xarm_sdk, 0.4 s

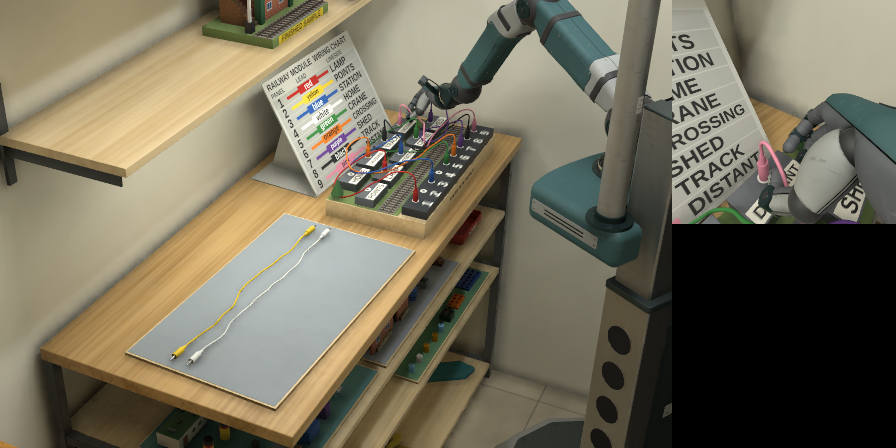R 780 15 914, 47 47 -75, 75 -66 5, 11, tips 18 28 106, 18 65 108, 7 44 74. Base. Camera -1199 1541 2102, 71 -47 -52, -55 -84 0
arm.set_servo_cartesian([780.3, 15.4, 913.6, 176.2, -41.3, 50.9])
arm.set_gripper_position(100)
arm.move_thumb(17.8, 28.3, 106.3)
arm.move_index(17.6, 65.4, 107.5)
arm.move_middle(6.6, 43.8, 73.9)
base.move(0.0, 0.0, 0.0)

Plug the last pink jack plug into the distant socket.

arm.set_servo_cartesian([746.5, -1.6, 991.8, 176.0, -39.9, 50.3])
arm.set_gripper_position(93)
arm.move_thumb(17.7, 29.3, 106.5)
arm.move_index(17.8, 64.9, 107.3)
arm.move_middle(6.6, 44.0, 74.5)
